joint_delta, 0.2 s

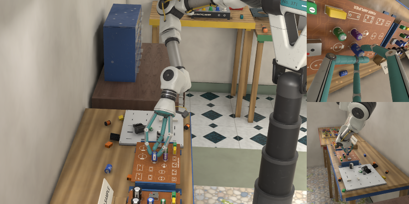R joints 27 72 -84 117 -8 -27 71, 465 -244 61, 57 31 -76, 66 37 65, 23, tips 0 24 184, 15 5 203, -13 4 202. Torso joints 523. Base. Camera 1498 844 1033, -61 -65 -45, -74 67 2

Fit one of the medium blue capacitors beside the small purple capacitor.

R494496502493493502504485t500500500i481495495m518497495 B500500500
